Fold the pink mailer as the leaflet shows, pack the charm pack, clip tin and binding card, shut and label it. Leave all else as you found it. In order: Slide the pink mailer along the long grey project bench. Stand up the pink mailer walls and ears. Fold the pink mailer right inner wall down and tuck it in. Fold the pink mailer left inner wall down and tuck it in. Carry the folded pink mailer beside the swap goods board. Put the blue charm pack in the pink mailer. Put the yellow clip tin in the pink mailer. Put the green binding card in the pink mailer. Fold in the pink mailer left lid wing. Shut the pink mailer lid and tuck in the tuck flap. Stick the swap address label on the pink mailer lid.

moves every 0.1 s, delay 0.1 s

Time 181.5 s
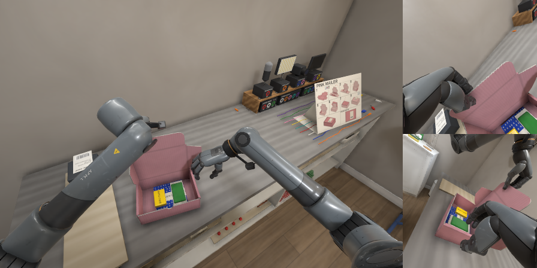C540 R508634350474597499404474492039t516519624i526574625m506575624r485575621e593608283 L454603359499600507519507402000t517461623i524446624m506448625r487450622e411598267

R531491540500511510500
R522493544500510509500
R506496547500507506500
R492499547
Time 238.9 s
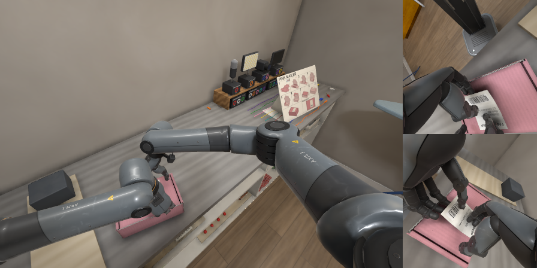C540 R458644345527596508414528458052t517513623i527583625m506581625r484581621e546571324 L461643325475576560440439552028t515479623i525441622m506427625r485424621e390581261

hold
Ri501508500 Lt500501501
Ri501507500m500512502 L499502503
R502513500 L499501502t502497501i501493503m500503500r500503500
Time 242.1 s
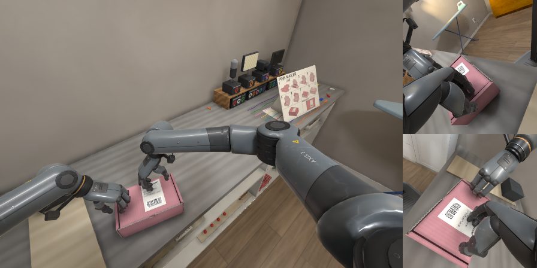C540 R457644345527596509413528459052t517513623i527582625m506581624r484581621e546571325 L426648320495600499403495476021t517472624i525435625m506435624r486434621e379579237

L498508502
Lm500499501
hold
Ri500497499 Li500498501
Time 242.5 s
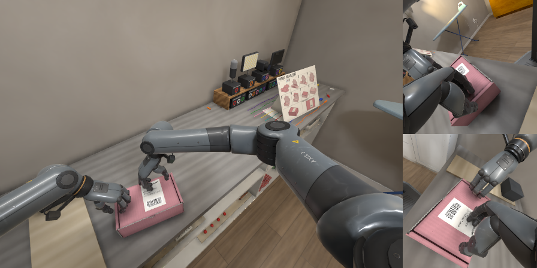C540 R457644346527596509413528459052t517513623i527582625m506581625r484581621e546571325 L426648321495600500403495476020t517472624i525436624m506436624r486434621e378579237

R502513501 Li500497501m500498501
R502511501 L497509502
R501508500i500501500
R497506499499499496500m500515502 L497510502i500496501m500497501
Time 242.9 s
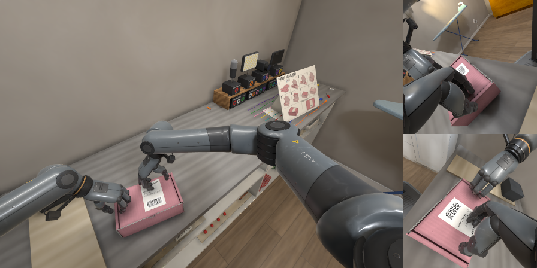C540 R457644346527596509413529459051t517513623i527579624m506582625r484581621e546571325 L426648321496600500403496476019t517472624i525436624m506436624r486434621e378579237

R491505497
R486505497i500501500 Lm500496502
R486505499499499498500 L496510501i500495502
R497505503m500513501 Li500495502
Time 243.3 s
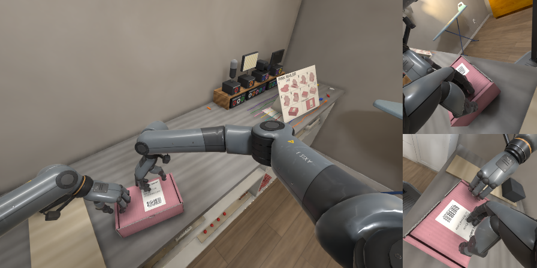C540 R454643344529595509414530458053t517513623i527581625m506583625r484581621e541571325 L426648321496600500403496476020t517472624i525436624m506436624r486434621e378579237

R511506508m500512501 Li500495502m500496502
R520506511m500510501 Li500495502
R525508512m500504501e517497502 L498510502
R525509508m500496501 Li500495501
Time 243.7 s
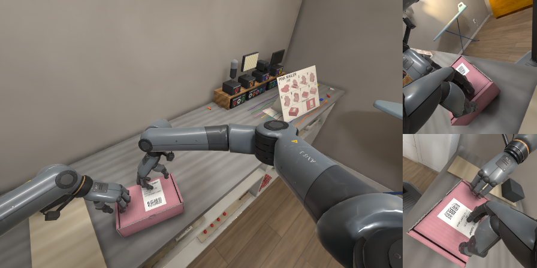C540 R460643347528596509414529458059t517513623i527581625m506597625r484581621e547570326 L426648321496600500403496476021t517472624i525435625m506434625r486434621e379579237

R523509500m500491501 L499511502
R518509490m500488501
R513508482m500487500
R506508482m500483500
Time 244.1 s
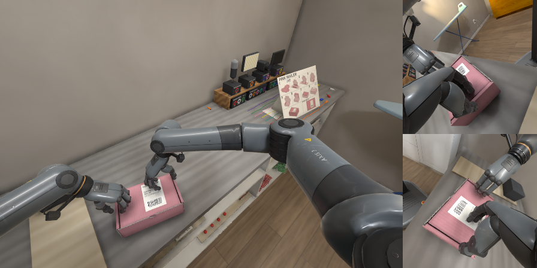C540 R466643343527596509414529458059t517513623i527581625m506595625r484581621e555570325 L426649321496600500403496476020t517472624i525435625m506435624r486434621e379579237

R498508485m500481499
R486505489m500489499 Li501494501
R478503490
R476501490m500501500 L497510501i501493502m500495503
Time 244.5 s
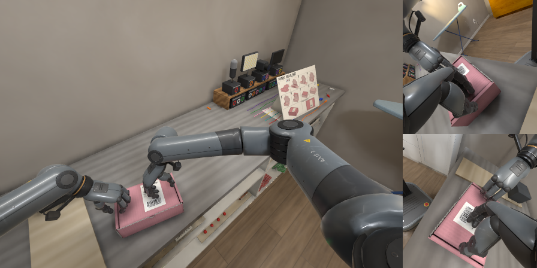C540 R462645337530595509415531458048t517513623i527580624m506575624r484581621e551571325 L426649321496600500403496476020t517472624i525436624m506436624r486434621e379579237

R479501488m500505500 Li501493502
R490502485m500506500
R501502484e505497501 Lm500495502
R510502489
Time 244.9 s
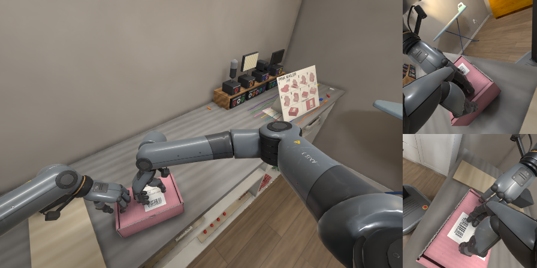C540 R458645330530595509415531458051t517513624i527581625m506580624r484581621e549571325 L426648321496600500403496476021t517472624i525435625m506435624r486434621e379579237

R515501495
R520502503
R522501510
R522499512 L498509500
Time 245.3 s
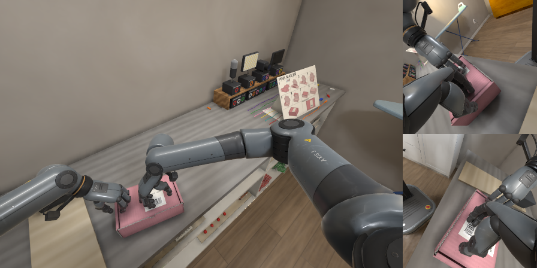C540 R466645330530595509415531458051t517513624i527581625m506581624r484581621e557570325 L426648321496600500403496476021t517472624i525434625m506434624r486434621e379579237

R520496512 L498505500
R516487510 L499495501
R513478507500501501500 L499483500499499501500
R517475507500505504500 L497473498500497501500i500501500m500501500
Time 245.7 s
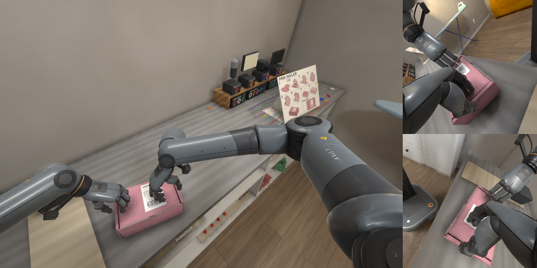C541 R473639333529595509414530458051t517513623i527581625m506581624r484581621e565566323 L426645320495600499403495475026t517472624i526429626m506430626r486434621e379577235

R524476509499509507500 L494470493500494500500i500505499m500503499
R532479512499512510500e545485487 L489474487500489499500m500504499
R536481514499513511500e548485482 L484480483501485499500m500502499
R537482515499514512500 L480483481501482498500
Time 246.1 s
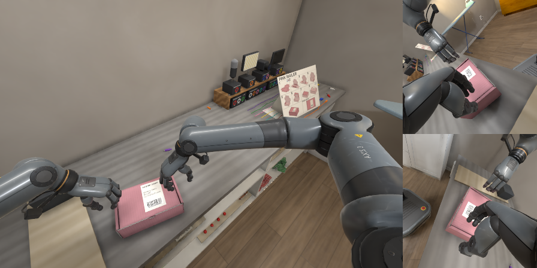C541 R485630338517598504405517473051t517513623i527581625m506581624r484581621e583560318 L421634315496600499408496461022t517472624i525434625m506434625r486434621e375568226

R537483514499514511500 L479483480501482498500m500501499
R533484513499512510500 L480483479501482498500i500501500
R527487511499510508500 L481484480501482498500
R517493507499507505500 L484487484500485499500
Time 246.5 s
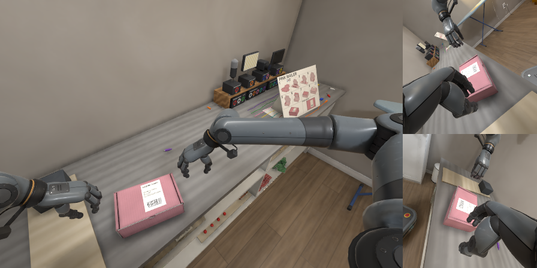C540 R498623343502600500401502490051t517513623i527581625m506581624r484581621e599555308 L413627307499600500422499438021t517472624i525435625m506435624r486434621e374552212

R507498503 L488491489500489499500
L494496495
R500501501500500500500
hold
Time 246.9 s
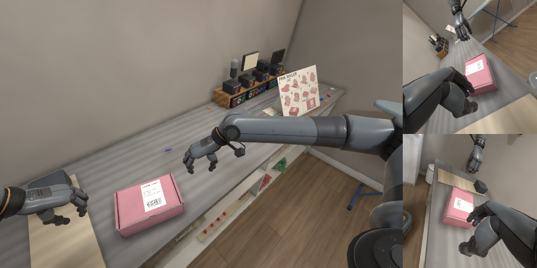C541 R500623344500600500400500493051t517513623i527581625m506581624r484581621e601555306 L410624304500600500428500430021t517472624i525435625m506435624r486434621e375544208

hold
L500500500
hold
hold
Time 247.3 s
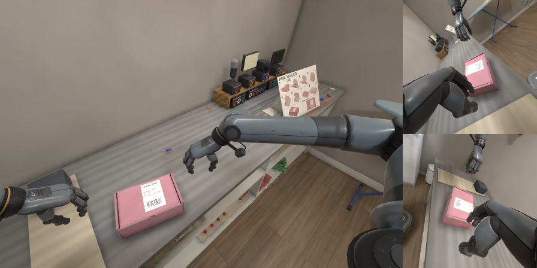C540 R500623344500600500400500493051t517513623i527581625m506581624r484581621e601555306 L410624304500600500428500430021t517472624i525435625m506435624r486434621e375544208

hold
hold
hold
hold
hold
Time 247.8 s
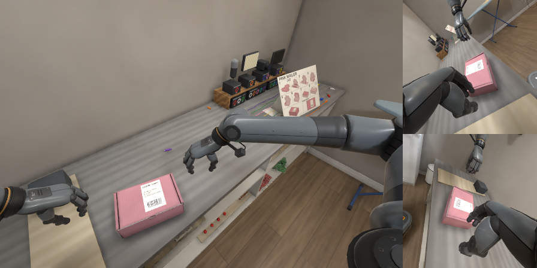C541 R500623344500600500400500493051t517513623i527581625m506581624r484581621e601555306 L410624304500600500428500430021t517472624i525435625m506435624r486434621e375544208

hold
hold
hold
hold
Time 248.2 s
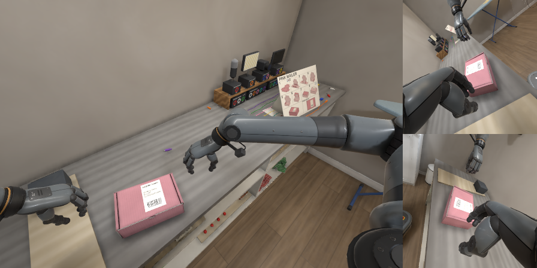C541 R500623344500600500400500493051t517513623i527581625m506581624r484581621e601555306 L410624304500600500428500430021t517472624i525435625m506435624r486434621e375544208

done
